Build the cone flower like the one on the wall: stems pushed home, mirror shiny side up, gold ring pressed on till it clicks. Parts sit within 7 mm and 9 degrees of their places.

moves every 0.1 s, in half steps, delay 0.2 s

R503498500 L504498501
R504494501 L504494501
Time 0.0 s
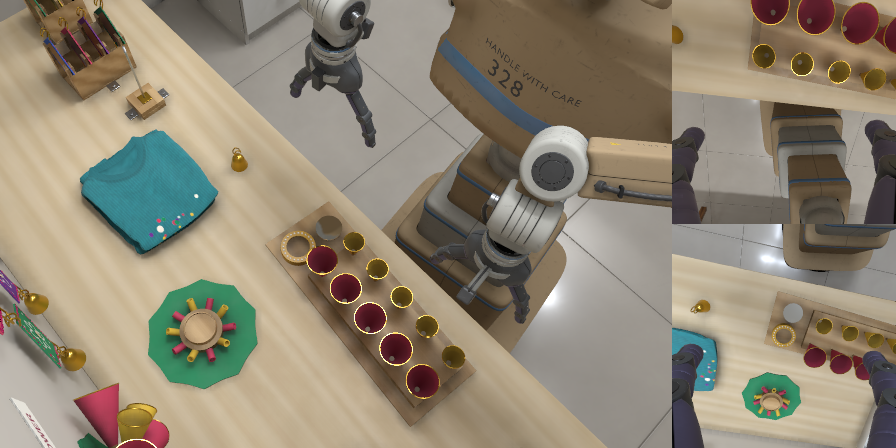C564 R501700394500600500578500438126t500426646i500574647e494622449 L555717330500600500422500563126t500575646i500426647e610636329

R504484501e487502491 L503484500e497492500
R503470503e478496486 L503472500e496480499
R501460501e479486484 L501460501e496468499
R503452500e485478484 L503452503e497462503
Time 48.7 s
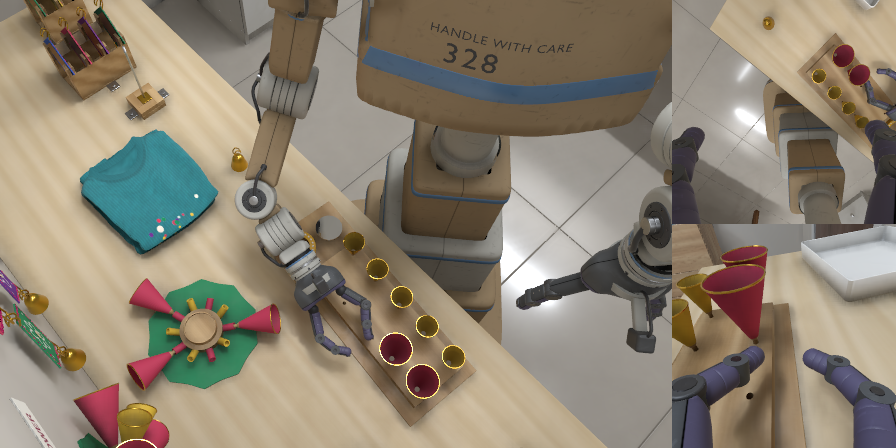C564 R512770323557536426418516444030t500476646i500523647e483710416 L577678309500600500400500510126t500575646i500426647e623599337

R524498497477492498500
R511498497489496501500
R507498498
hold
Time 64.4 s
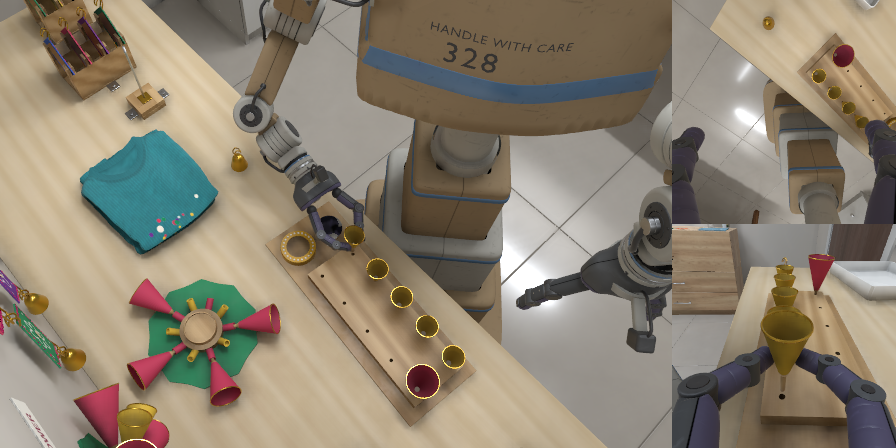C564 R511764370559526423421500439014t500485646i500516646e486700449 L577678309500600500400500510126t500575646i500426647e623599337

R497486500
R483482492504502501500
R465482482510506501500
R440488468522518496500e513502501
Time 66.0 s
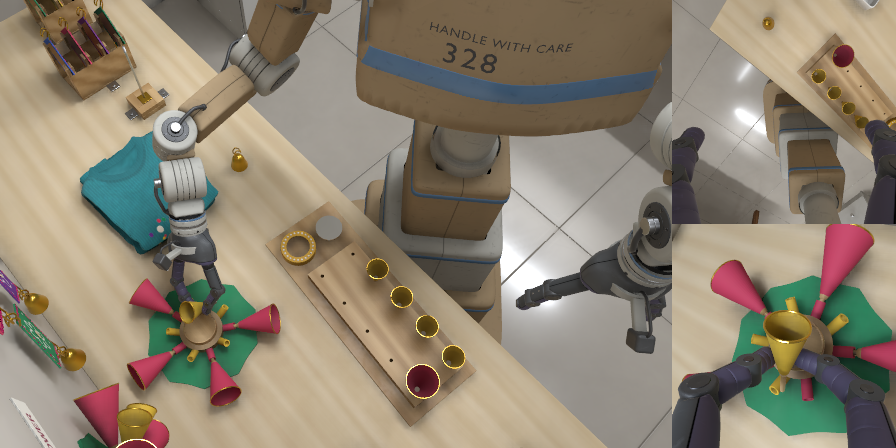C564 R440763336500579438414531540012t500486646i500515646e473706426 L577678309500600500400500510126t500575646i500426647e623599337

R429500471517562505500
R452502481514556505500
R471504490510550507500
R487508494508546509500
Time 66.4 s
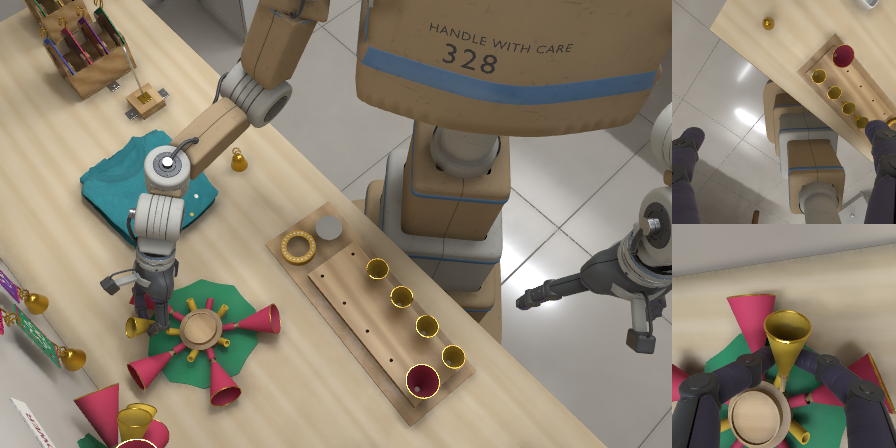C564 R421763328474587457443522579012t500486646i500515646e471707411 L577678309500600500400500510126t500575646i500426647e624599337

R500510500505540510500
R509510502503528508500e494496486
R510508504503514505500
hold
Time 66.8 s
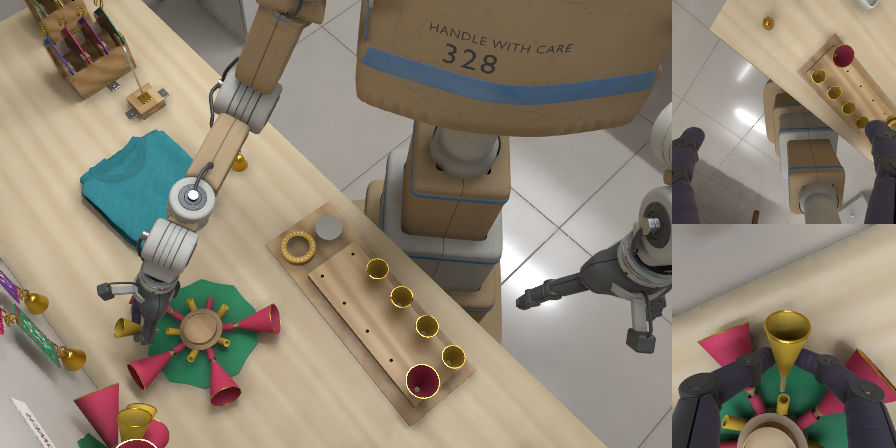C564 R417765328459587473471516594012t500486646i500515646e468706407 L577678309500600500400500510126t500575646i500426647e624599337

hold
R503498503499500501500
hold
hold
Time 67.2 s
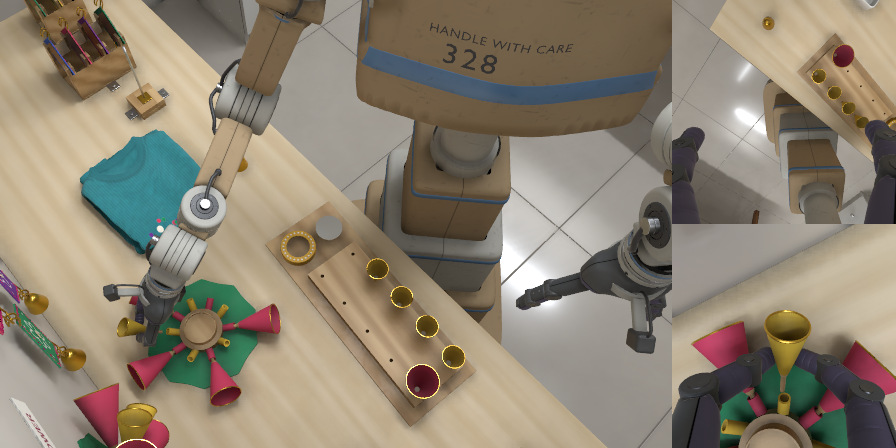C564 R418766328456587476474514596012t500486646i500515646e467705406 L577678309500600500400500510126t500575646i500426647e623599337

hold
hold
R503496500
R503494500
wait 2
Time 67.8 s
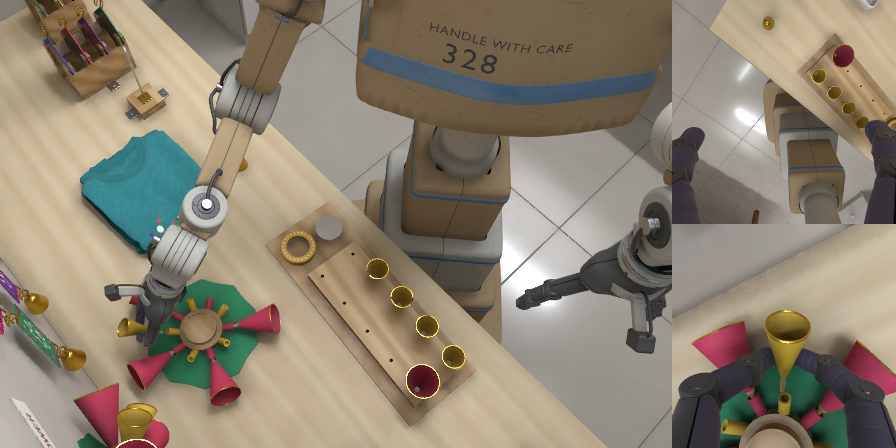C564 R418767328456586475474514596012t500486646i500515646e467705406 L577678309500600500400500510126t500575646i500426647e623599337

hold
R503498503501500499500
R503500505
R505500507
R507500507
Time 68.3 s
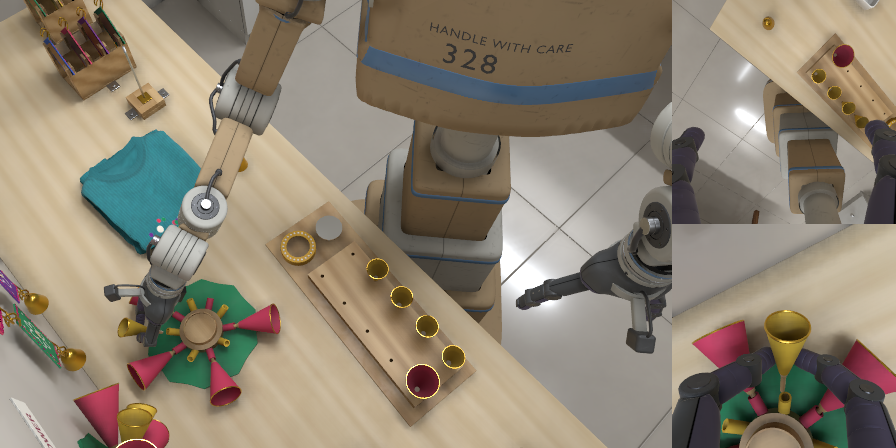C564 R418767328456587476474514596012t500486646i500515646e468705405 L577678309500600500400500510126t500575646i500426647e623599337

R507502504
R507502504499500499500
hold
hold
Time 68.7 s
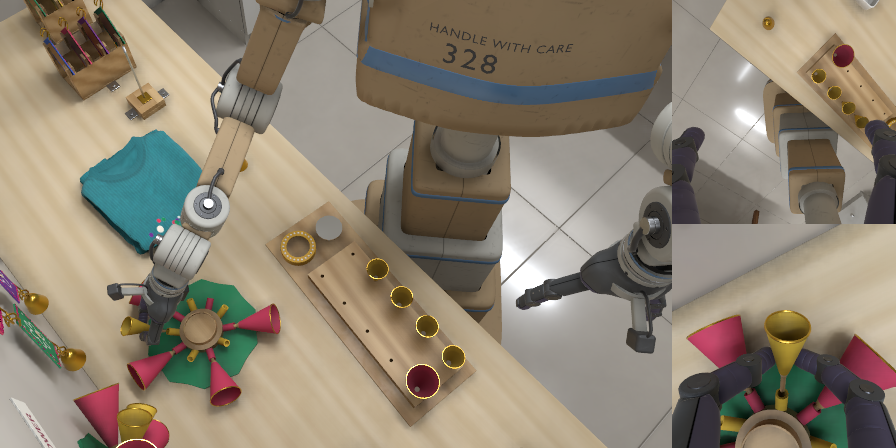C564 R419768329456587476474514596012t500486646i500515646e468706406 L577678309500600500400500510126t500575646i500426647e623599337

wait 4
R500496503
hold
hold
hold
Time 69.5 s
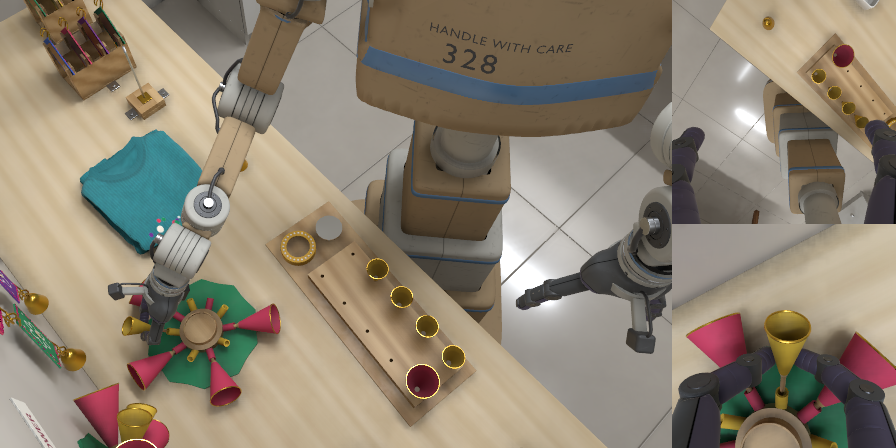C564 R420768329457587475475515596012t500486646i500515646e469706407 L577678309500600500400500510126t500575646i500426647e623599337

R503496500t500503499i500493497
R506496500501500501500
R507500501
R509502502
R510504504
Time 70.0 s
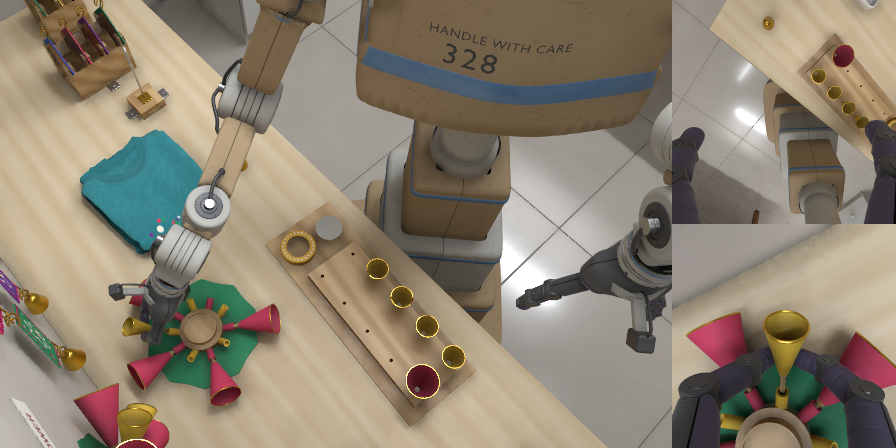C564 R420768329457587476475514596012t500486646i500514646e468706406 L577678309500600500400500510126t500575646i500426647e623599337

R513506504
R513506504e511504497
R511506502e515504495
R511504502
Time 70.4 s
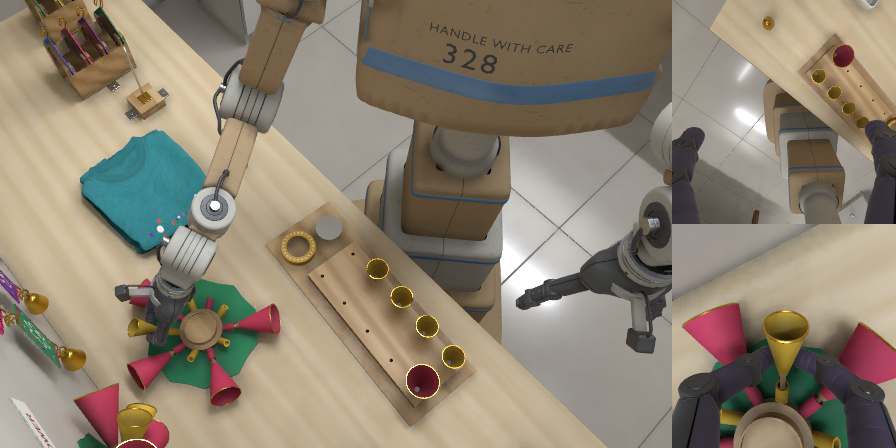C564 R422770329457587476474514596012t500486646i500514645e469706407 L577678309500600500400500510126t500575646i500426647e623599337

R509502502
R506500503
hold
hold
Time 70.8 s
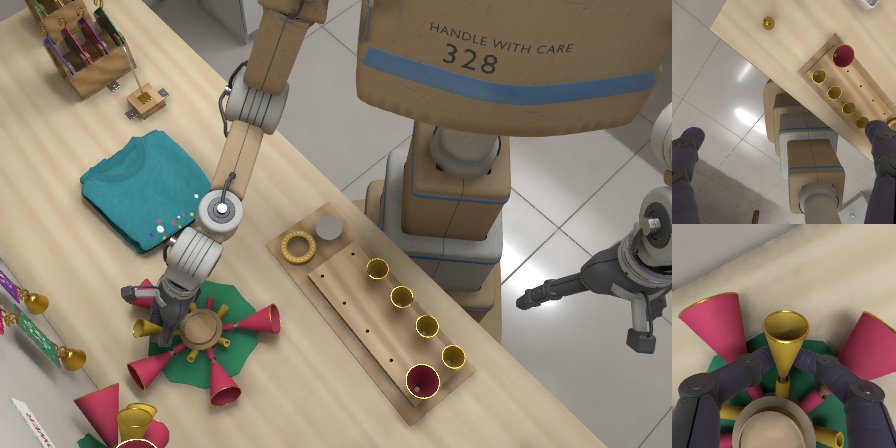C564 R424771329457587476474514596012t500486646i500514645e471707406 L577678309500600500400500510126t500575646i500426647e623599337

R503498503
hold
hold
R501496501
hold
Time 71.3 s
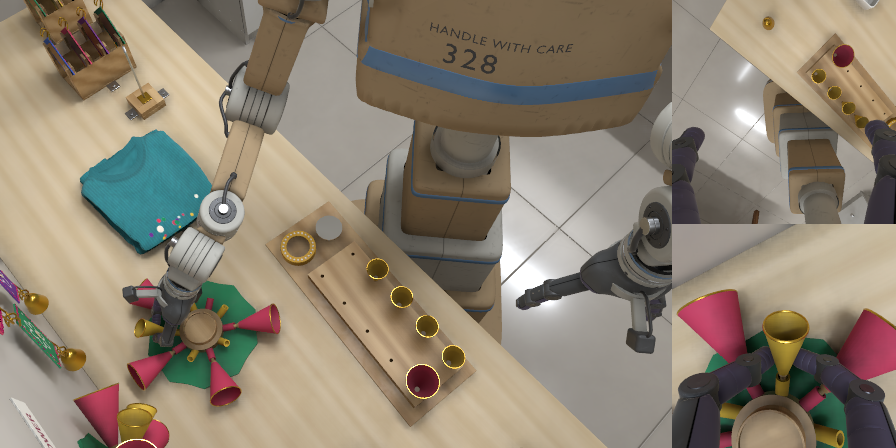C564 R424772329457587476474514596012t500486646i500514645e471707406 L577678309500600500400500510126t500575646i500426647e623599337

Ri500496499
Rt500501500i500499500
Rt500499500i500501500
Rt500497500i500503500
Rt500495500i500505500
Rt500492500i500507500
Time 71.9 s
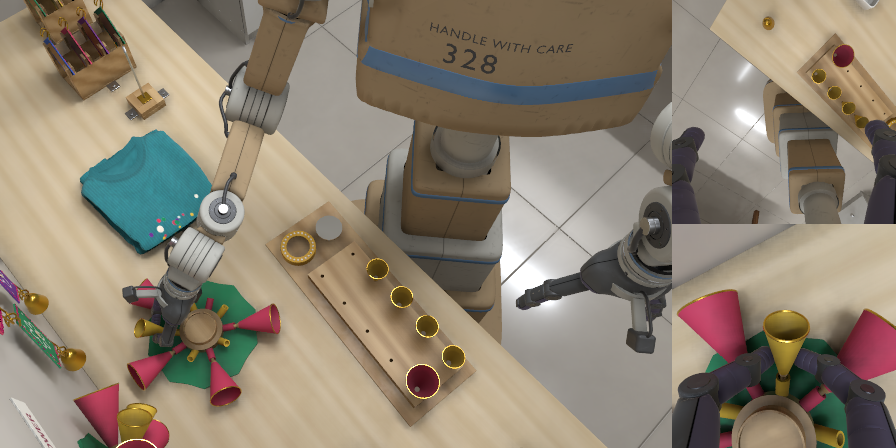C564 R424772329457587476474514596014t500485646i500515646e471707406 L577678309500600500400500510126t500575646i500426647e623599337

Rt500494500i500505500
Rt500497500
Ri500501501
R506490503
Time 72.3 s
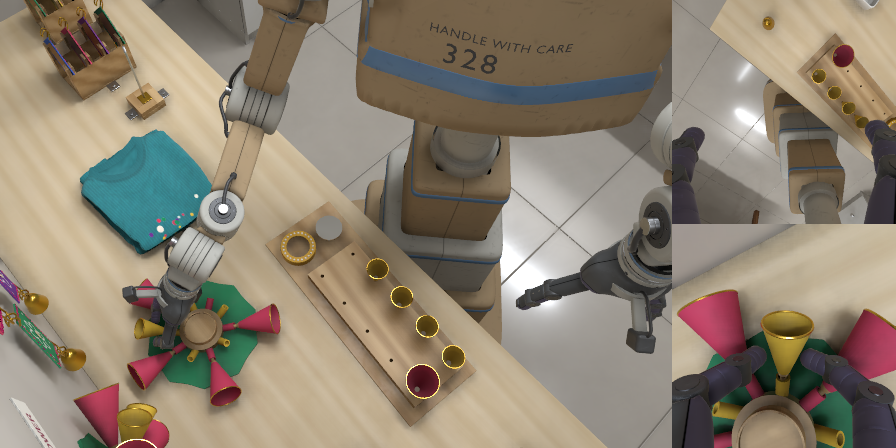C564 R424772329457587476474514596028t500477646i500521646e471707406 L577678309500600500400500510126t500575646i500426647e623599337

R509482505
R515470511
R523462513501496501500
R537464512507478504500
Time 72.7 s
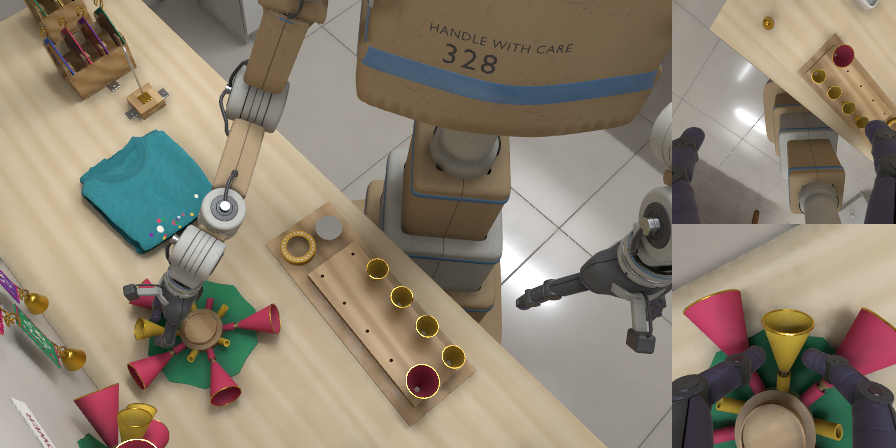C564 R425769330457587476474514596029t500477646i500522647e471707407 L577678309500600500400500510126t500575646i500426647e623599337

R556470510513456504500t500496500i500504500
R584478505511442499500
R609486501507436495500e543510536
R623490495501436493500e553510528
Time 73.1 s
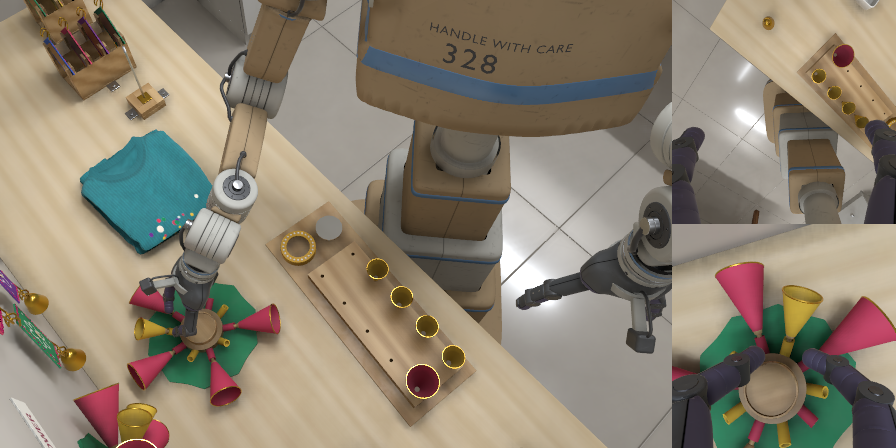C564 R433763331459587473458509590030t500476646i500523647e470707414 L577678309500600500400500510126t500575646i500426647e623599337

R630490490497438495500e559512521
R635492484494440495500e557510514
R639494480491442495500e546506506
R638494478488444495500e531502501
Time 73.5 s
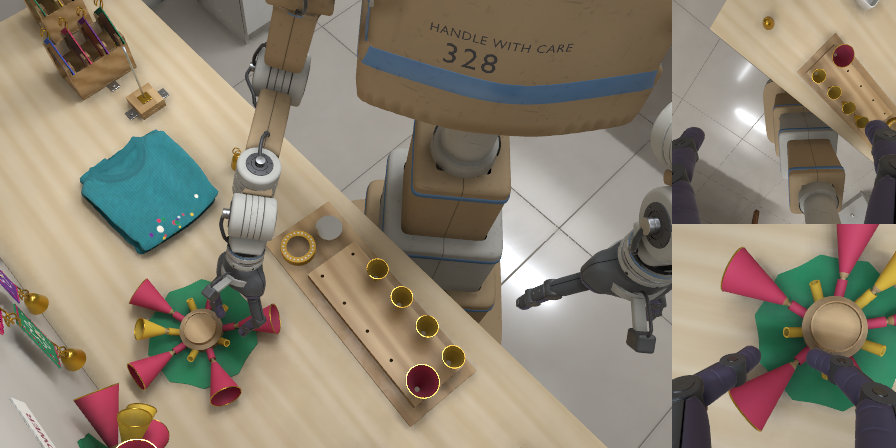C564 R462761330481589458418509557036t500473646i500526647e480709421 L577678309500600500400500510126t500575646i500426647e623599337

R637494473486444495500e520502496
R637498470481442497500e512504487
R633500466479444497500e507504480
R631502464474442499500e504504471
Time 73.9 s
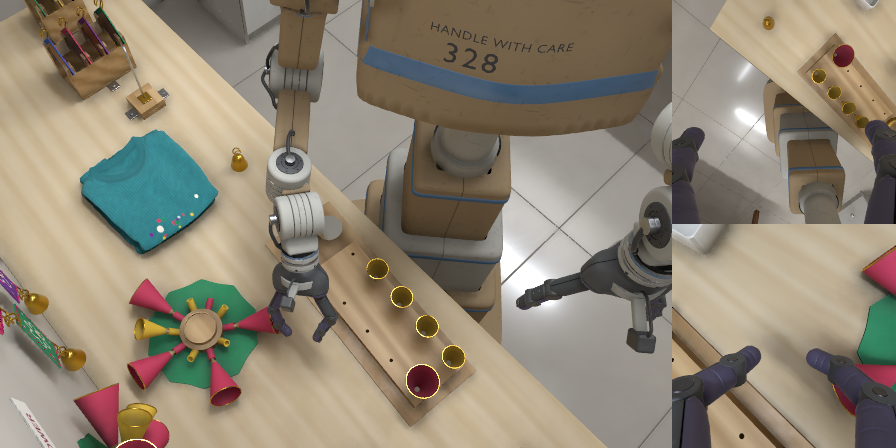C564 R492760324503585447403514517036t500473646i500526647e486709423 L577678309500600500400500510126t500575646i500426647e623599337

R625504462472442499500e499502465
R604506465469446499500
R587508465465446501500
R561512471466454502500
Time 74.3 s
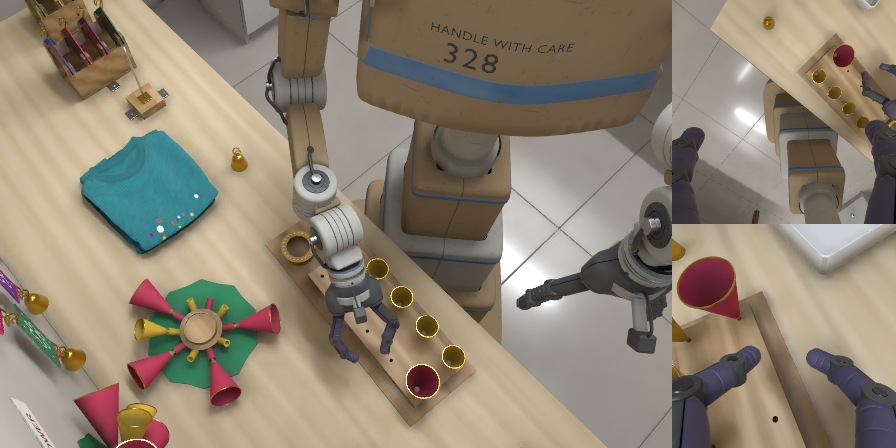C564 R517761316525576440403514478036t500473646i500526647e487710417 L577678309500600500400500510126t500575646i500426647e623599337

R541512478470462500500
R522508485479474500500
R509504490489488501500
hold
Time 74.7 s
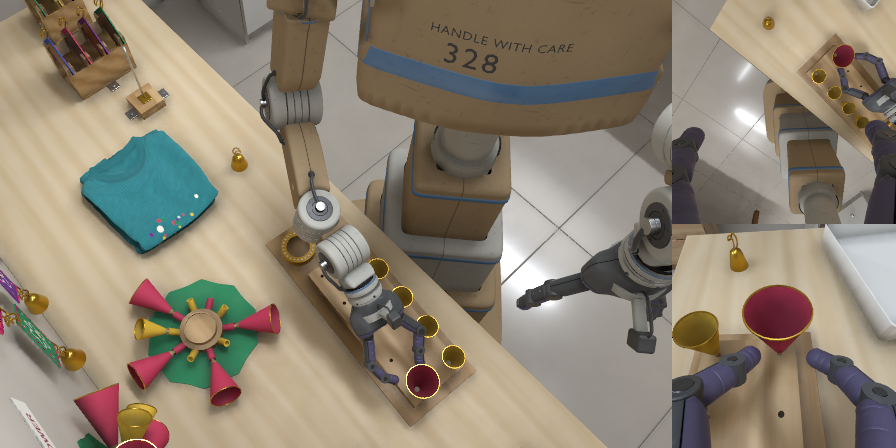C564 R533763309547560435419502442037t500473646i500526647e485710409 L577678309500600500400500510126t500575646i500426647e623599337

hold
hold
R503500500
R506504500
R511506497
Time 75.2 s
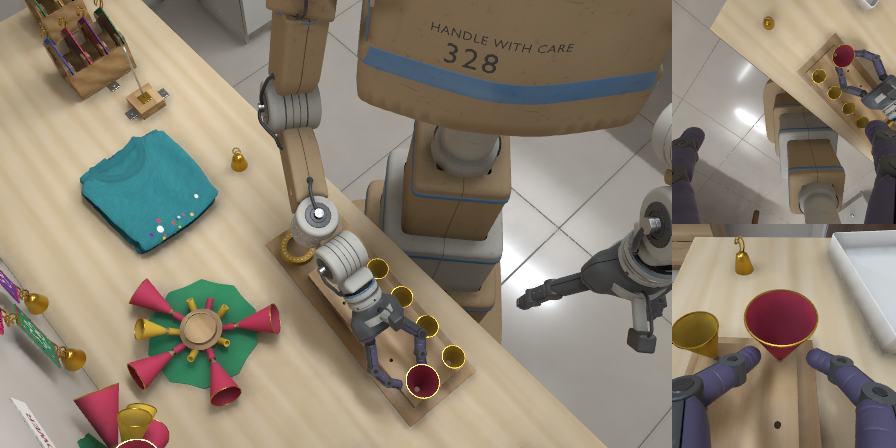C564 R534764308549558435421500439037t500473646i500526647e484710407 L577678309500600500400500510126t500575646i500426647e623599337

R512508492t500501499i500498499
R512510489t500502500i500499500
R512512487i500499500
R511510488
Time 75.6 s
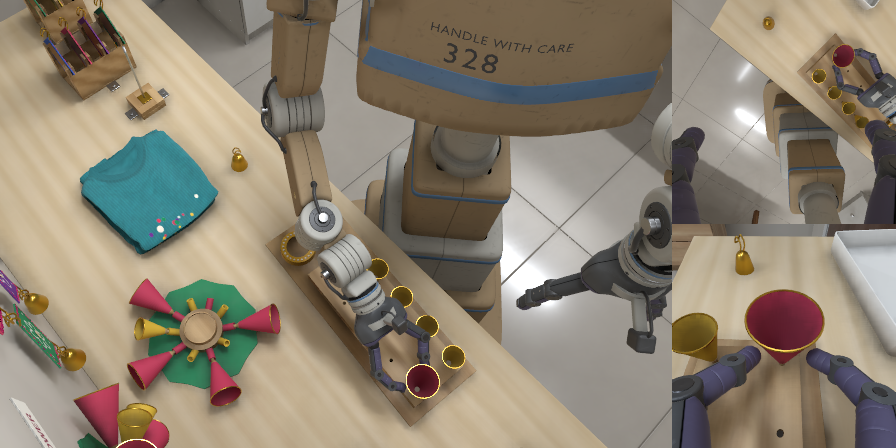C564 R536766307550558435421500439036t500473646i500526647e486710405 L577678309500600500400500510126t500575646i500426647e623599337

R509506492
hold
hold
Rt500506500i500494500
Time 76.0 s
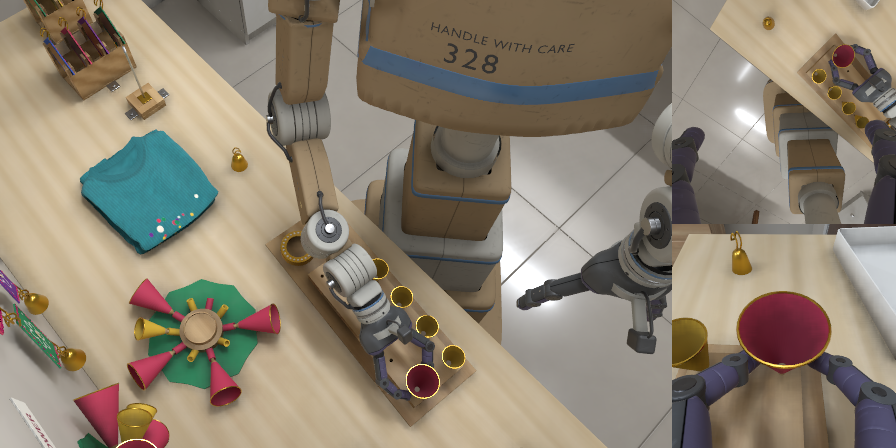C564 R538768304549558435420500439033t500475646i500525647e488710401 L577678309500600500400500510126t500575646i500426647e623599337

Rt500502499i500497499
Rt500505499i500492498
Rt500505500i500495500
Rt500501501i500500501
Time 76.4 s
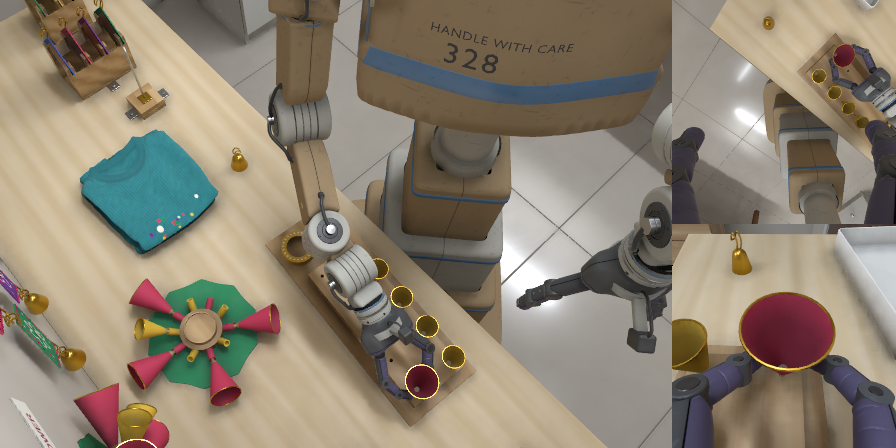C564 R538769304549558435420500439027t500478646i500522647e488710401 L577678309500600500400500510126t500575646i500426647e623599337

Rt500501499i500497499
Rt500502498i500494497
R501490501t500505498i500491497
R501484501t500506499i500493499
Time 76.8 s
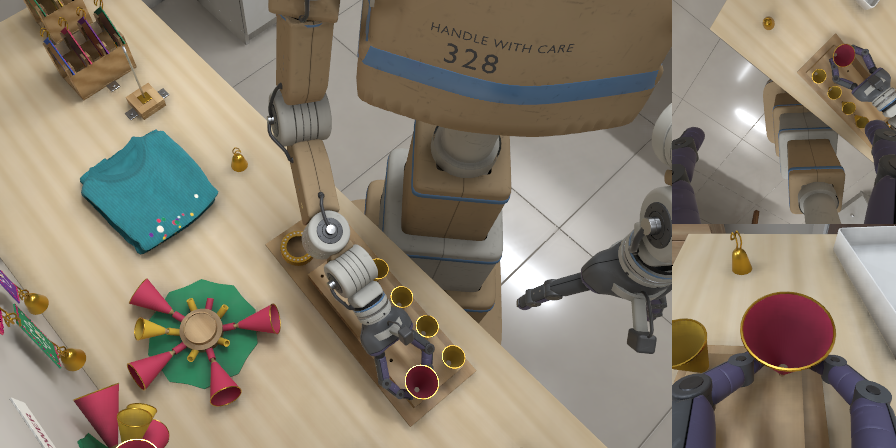C564 R538769304549558435420500439025t500479646i500521647e488710401 L577678309500600500400500510126t500575646i500426647e623599337

R500476503i500494499
R500468503
R500470500i500493498
R500478500
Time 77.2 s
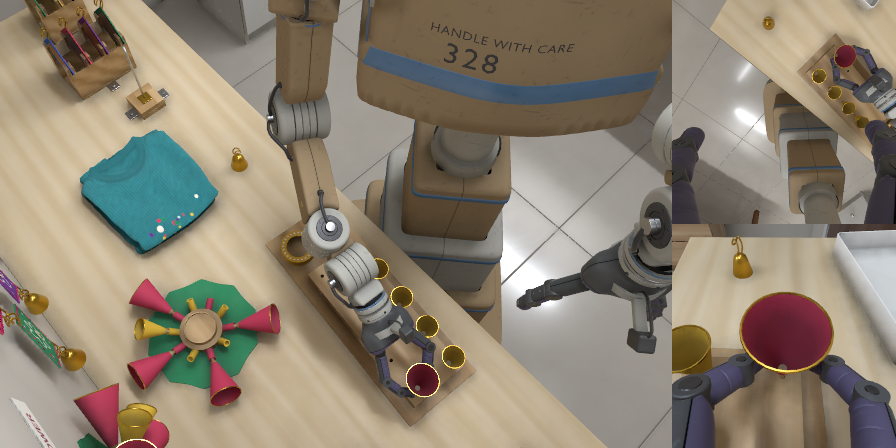C564 R538766304549558435420500439022t500480646i500519646e488710402 L577678309500600500400500510126t500575646i500426647e623599337

R501486501499498499500
hold
hold
hold
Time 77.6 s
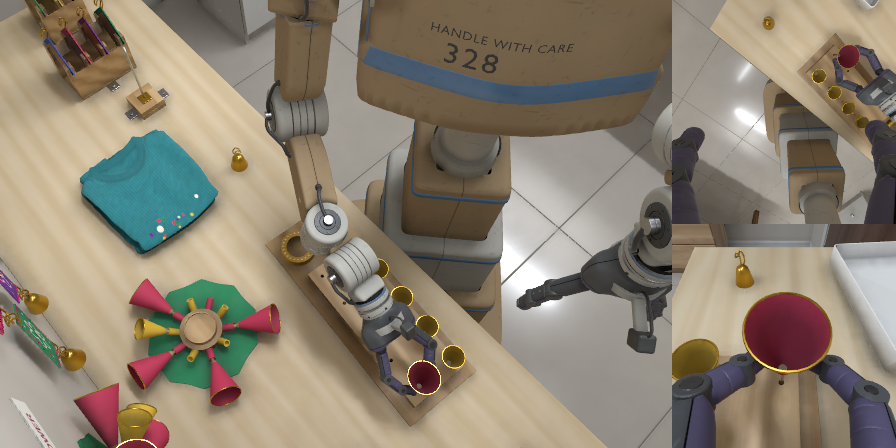C564 R538761304550558435421500439021t500481646i500519646e487710403 L577678309500600500400500510126t500575646i500426647e623599337

hold
R500490503500500503500
R497484503498496509500
R488476505493486526500
R472470510490474542500
